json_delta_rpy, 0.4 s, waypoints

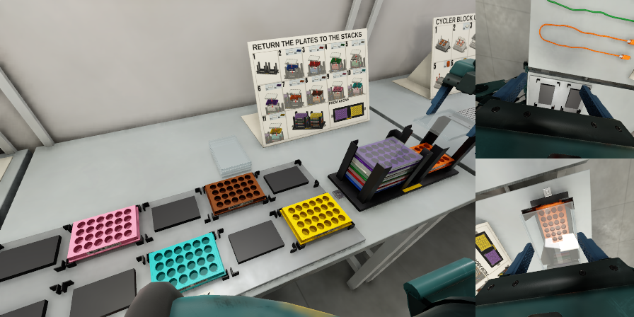R 374 -640 151, 0 0 -100, -100 -5 0, 85. L 290 436 164, -2 1 -100, 100 0 -2, 104. Base. Head -18 43. Camera 108 -26 439, 70 -23 -68, -31 -95 0

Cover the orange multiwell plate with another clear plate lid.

{"right": {"position": {"x": -0.1, "y": -0.3, "z": -42.2}, "rotation": {"roll": -0.1, "pitch": -0.4, "yaw": 0.0}, "grip": 0.69}, "left": {"position": {"x": 0.0, "y": -0.1, "z": 0.0}}}
